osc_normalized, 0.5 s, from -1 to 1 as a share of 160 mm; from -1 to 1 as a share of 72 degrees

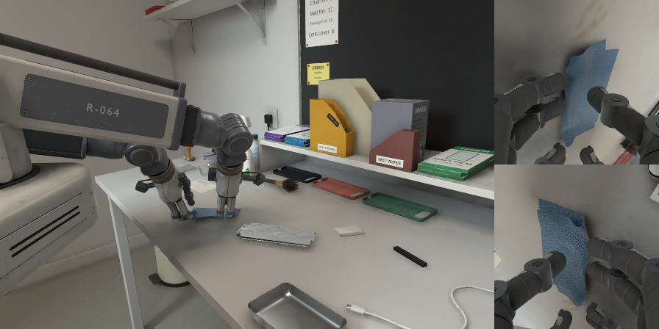R 466 -393 803, 48 25 -84, -85 -11 -52, 16, tips 0 -17 145, 12 16 146, -12 16 146. L 456 -301 801, 58 -12 -81, 81 9 57, 17, tips 0 18 146, 12 -16 147, -12 -16 146. Camera -303 -602 1138, 94 18 -28, 17 -98 -6

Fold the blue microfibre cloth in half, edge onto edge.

[0.019, -0.198, 0.222, -0.092, 0.242, -0.021, 0.73, 0.000, 0.000, 0.000, 0.000, 0.000, 0.000, 0.000, 0.000, 0.000, -0.021, 0.136, 0.185, 0.019, 0.230, 0.019, 0.74, 0.000, 0.000, 0.000, 0.000, 0.000, 0.000, 0.000, 0.000, 0.000]
